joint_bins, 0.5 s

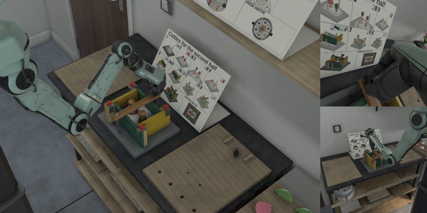R joints -5 19 102 -36 -101 52, 640 -64 157, 2 -3 -100, 49 -87 4, 7, tips 20 38 148, 21 72 150, 8 54 76, -13 52 68. Torso joints 764. Camera -315 -942 1434, 51 46 -73, 67 -75 0

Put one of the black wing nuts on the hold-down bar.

128 128 127 128 128 128 45 128 113 130 125 147 130 128 128 130 128 126 132 128
